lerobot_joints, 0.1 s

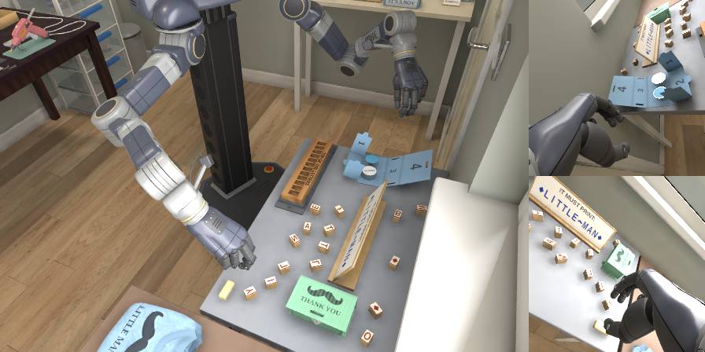R joints 62 80 -71 54 92 -68 -38, 597 -455 100, 0 0 -100, 91 41 0, 34, tips 15 22 124, 24 71 125, 6 71 125, -10 40 66, -21 39 59. L joints 44 46 -40 101 50 -91 -12, 527 214 114, 8 -5 -100, -85 51 -9, 34, tips 15 -22 124, 24 -71 126, 6 -71 125, -10 -41 65, -21 -39 59. Torso joints 456. Base. Camera 1027 -681 779, -58 44 -69, 64 76 -6
{"right_j1.pos": 61.5, "right_j2.pos": 79.6, "right_j3.pos": -71.0, "right_j4.pos": 53.8, "right_j5.pos": 92.3, "right_j6.pos": -68.4, "right_j7.pos": -37.9, "right_grip.pos": 36, "right_thumb_x.pos": 15.3, "right_thumb_y.pos": 22.0, "right_thumb_z.pos": 124.2, "right_index_x.pos": 23.9, "right_index_y.pos": 70.9, "right_index_z.pos": 125.4, "right_middle_x.pos": 6.2, "right_middle_y.pos": 71.4, "right_middle_z.pos": 125.0, "right_ring_x.pos": -9.8, "right_ring_y.pos": 40.2, "right_ring_z.pos": 66.0, "right_little_x.pos": -21.4, "right_little_y.pos": 38.8, "right_little_z.pos": 59.4, "left_j1.pos": 44.2, "left_j2.pos": 46.1, "left_j3.pos": -40.4, "left_j4.pos": 101.3, "left_j5.pos": 49.6, "left_j6.pos": -91.1, "left_j7.pos": -11.6, "left_grip.pos": 35, "left_thumb_x.pos": 14.9, "left_thumb_y.pos": -22.4, "left_thumb_z.pos": 124.2, "left_index_x.pos": 24.1, "left_index_y.pos": -71.1, "left_index_z.pos": 125.5, "left_middle_x.pos": 6.5, "left_middle_y.pos": -71.1, "left_middle_z.pos": 125.0, "left_ring_x.pos": -9.6, "left_ring_y.pos": -40.7, "left_ring_z.pos": 65.5, "left_little_x.pos": -21.1, "left_little_y.pos": -39.1, "left_little_z.pos": 59.1, "t1.pos": 456.4, "forward.pos": 0.0, "left.pos": 0.0, "turn_left.pos": 0.0}

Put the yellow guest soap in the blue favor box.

{"right_j1.pos": 60.2, "right_j2.pos": 76.6, "right_j3.pos": -70.4, "right_j4.pos": 47.3, "right_j5.pos": 91.9, "right_j6.pos": -67.0, "right_j7.pos": -44.9, "right_grip.pos": 35, "right_thumb_x.pos": 15.4, "right_thumb_y.pos": 22.0, "right_thumb_z.pos": 124.2, "right_index_x.pos": 23.9, "right_index_y.pos": 70.6, "right_index_z.pos": 125.4, "right_middle_x.pos": 6.3, "right_middle_y.pos": 71.6, "right_middle_z.pos": 125.1, "right_ring_x.pos": -9.9, "right_ring_y.pos": 40.1, "right_ring_z.pos": 65.4, "right_little_x.pos": -20.7, "right_little_y.pos": 39.1, "right_little_z.pos": 59.4, "left_j1.pos": 44.2, "left_j2.pos": 46.1, "left_j3.pos": -40.3, "left_j4.pos": 101.3, "left_j5.pos": 49.7, "left_j6.pos": -91.1, "left_j7.pos": -11.5, "left_grip.pos": 35, "left_thumb_x.pos": 15.0, "left_thumb_y.pos": -22.2, "left_thumb_z.pos": 124.2, "left_index_x.pos": 24.1, "left_index_y.pos": -71.2, "left_index_z.pos": 125.5, "left_middle_x.pos": 6.4, "left_middle_y.pos": -70.5, "left_middle_z.pos": 125.4, "left_ring_x.pos": -9.7, "left_ring_y.pos": -40.7, "left_ring_z.pos": 65.7, "left_little_x.pos": -20.9, "left_little_y.pos": -39.1, "left_little_z.pos": 59.1, "t1.pos": 456.4, "forward.pos": 0.0, "left.pos": -0.1, "turn_left.pos": 0.0}
